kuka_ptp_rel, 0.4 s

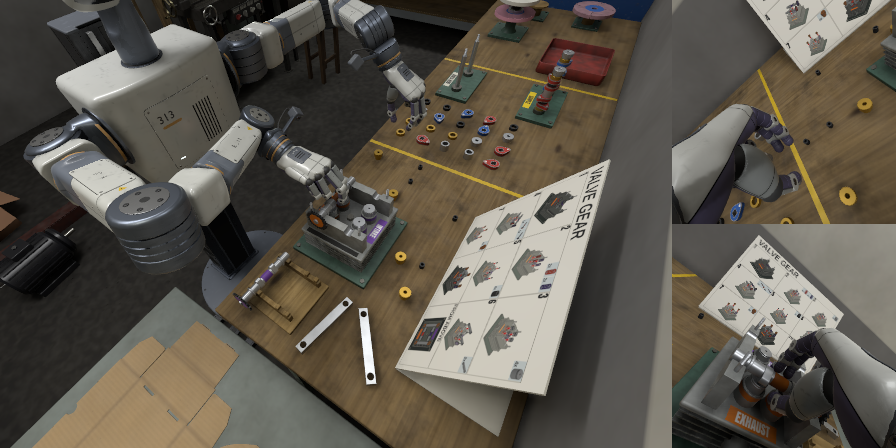R joints 99 3 -101 124 33 -108 114, 456 79 127, 48 2 -88, 87 5 48, 24, tips 15 27 125, 23 66 125, 7 66 125, -10 41 65, -21 39 59. L joints 92 92 -80 128 75 -70 39, 448 381 137, 0 0 -100, -100 -1 0, 33, tips 15 -23 125, 24 -71 126, 6 -70 125, -10 -40 66, -22 -39 60. Torso joints 623. Camera 766 -271 657, -40 44 -80, 80 60 -6

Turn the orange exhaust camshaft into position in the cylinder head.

R: PTP_REL {A1 -0.06, A2 -3.34, A3 -6.68, A4 1.29, A5 -9.15, A6 -5.71, A7 5.15}
R: SET_ring({ring_x 0.0, ring_y -1.1, ring_z 0.1})
L: PTP_REL {A1 -0.35, A2 0.11, A3 -0.36, A4 0.13, A5 -0.48, A6 0.55, A7 0.19}
L: GRIP(33.0)
SET_torso({t1 3.6})
